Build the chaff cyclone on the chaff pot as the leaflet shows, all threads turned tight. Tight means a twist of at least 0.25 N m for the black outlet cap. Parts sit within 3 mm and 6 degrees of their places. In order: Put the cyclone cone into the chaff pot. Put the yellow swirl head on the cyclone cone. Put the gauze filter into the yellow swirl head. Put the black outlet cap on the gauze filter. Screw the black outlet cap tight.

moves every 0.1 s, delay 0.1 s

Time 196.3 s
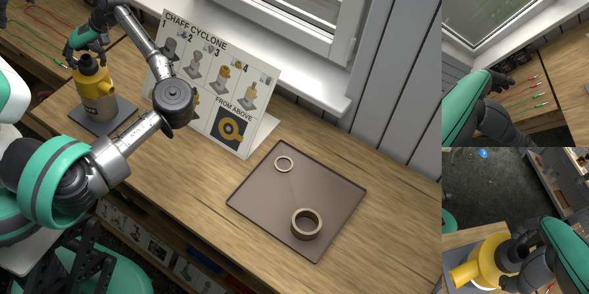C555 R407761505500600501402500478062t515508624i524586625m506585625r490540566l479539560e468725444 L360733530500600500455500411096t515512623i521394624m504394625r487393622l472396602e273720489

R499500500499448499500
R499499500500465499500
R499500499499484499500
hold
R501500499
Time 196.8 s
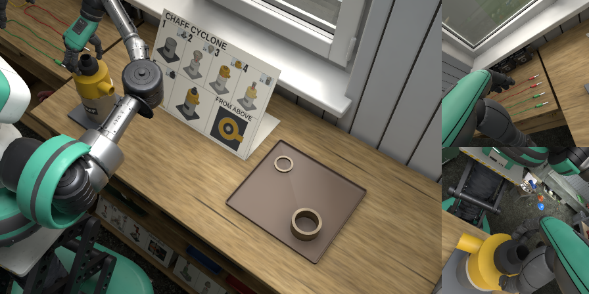C555 R406761505499600500432499427062t515508624i524586625m506585625r490540566l479539560e455723452 L360733530500600500455500411096t515512623i521394624m504394625r487393622l472396602e273721489

hold
Rt500507500i500494500m500495500
hold
Ri500495500m500495500
Rt500504500i500495500m500495500
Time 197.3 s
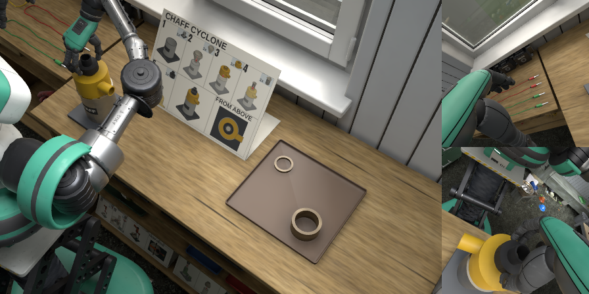C555 R406761505500600500432500427053t515513624i524581625m506581625r490540566l479539560e455723452 L360733530500600500455500411096t515512623i521394624m504394625r487393622l472396602e273721489

Rt501511499i499495500m500495499r500500499l500500499
Rt502526495i499488498m500489497r500500497l500500497
Rt503539489i498482497m500483495
Rt503536490i498483497r500500497l501500497
R500501499t503534491i498482497m500482496r500500497l501501498
R500506499t502530492i498484497m500484496l501501498
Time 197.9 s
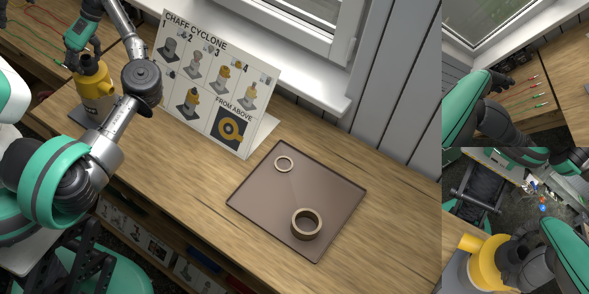C555 R407761505500600500432500427048t515516624i524578625m506579625r490540562l479539556e455723452 L360733530500600500455500411096t515512623i521394624m504394625r487393622l472396602e273721489

R500508499500510500500t502526494i499487498m500487497r500500497l500500498
R500508500500529500500t501521496i499490499m500490498l500500498e528503484
R501507501500546500500t502518498i499493500m500492499r500501497l500500498e542502473
R501507501500553500500t502516498i499494499m500493499r500501497l500501498e544501469
R501507502500555500500t502515498i499494499m500493499l500501498e541499466
